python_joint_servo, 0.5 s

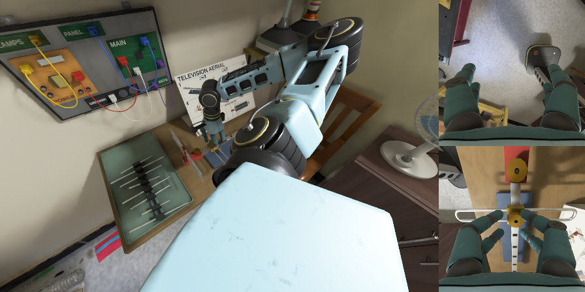R joints 47 116 -71 131 90 -63 49, 274 -437 922, 0 0 -100, 86 -51 -1, 26, tips 18 -21 131, 19 22 131, -19 22 131, -19 -22 131. L joints -67 77 94 122 100 -115 111, 306 439 1112, 0 0 -100, 0 -100 0, 112, tips 19 66 131, 19 -66 131, -19 -66 131, -19 66 131. Torso joints 723. Base. Head -66 52. Camera 84 -69 1416, 25 -56 -79, -91 -41 0
right.servo_j([0.819, 2.021, -1.245, 2.284, 1.571, -1.096, 0.847])
right.gripper.move(0.026)
right.move_thumb(0.018, -0.021, 0.131)
right.move_index(0.019, 0.022, 0.131)
right.move_middle(-0.019, 0.022, 0.131)
right.move_ring(-0.019, -0.022, 0.131)
left.servo_j([-1.174, 1.343, 1.643, 2.122, 1.746, -2.008, 1.929])
left.gripper.move(0.112)
left.move_thumb(0.019, 0.066, 0.131)
left.move_index(0.019, -0.066, 0.131)
left.move_middle(-0.019, -0.066, 0.131)
left.move_ring(-0.019, 0.066, 0.131)
torso.move(0.723)
base.move(0.000, 0.000, 0.000)
head.move(-1.153, 0.907)

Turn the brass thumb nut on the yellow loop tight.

right.servo_j([0.839, 2.128, -1.323, 2.260, 1.626, -1.040, 0.695])
right.gripper.move(0.027)
right.move_index(0.019, 0.021, 0.131)
right.move_middle(-0.019, 0.023, 0.131)
left.servo_j([-1.173, 1.343, 1.645, 2.124, 1.748, -2.009, 1.931])
